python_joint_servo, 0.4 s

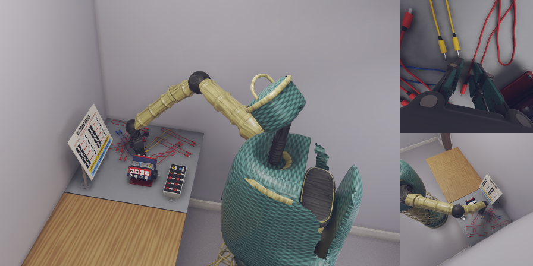R joints 98 36 34 73 113 53 159, 812 -434 27, -11 -12 -99, -72 69 0, 24. Torso joints 811. Base. Camera 56 934 1534, 21 -73 -65, -94 -34 8
arm.servo_j([1.708, 0.622, 0.587, 1.282, 1.978, 0.926, 2.778])
arm.gripper.move(0.024)
torso.move(0.811)
base.move(0.000, 0.000, 0.000)

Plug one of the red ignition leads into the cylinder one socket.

arm.servo_j([1.700, 0.620, 0.588, 1.273, 1.979, 0.923, 2.774])
